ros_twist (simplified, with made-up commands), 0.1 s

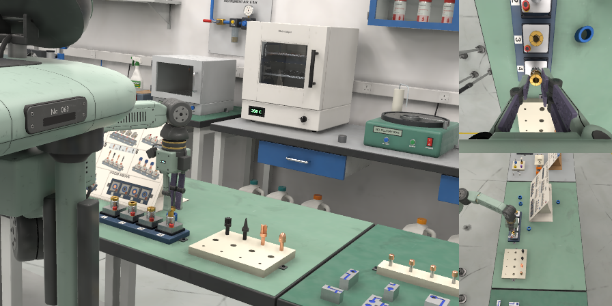R 778 11 95, 0 0 -100, 97 -23 0, 21. Base. Camera -605 -614 584, 92 31 -22, 34 -94 7

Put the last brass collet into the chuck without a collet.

twist: {linear: {x: -0.001, y: 0.000, z: -0.025}, angular: {x: 0.00, y: 0.00, z: 0.00}}
gripper: {position: 0.012}
cmd_vel: {linear: {x: 0.000, y: 0.000}, angular: {z: 0.00}}
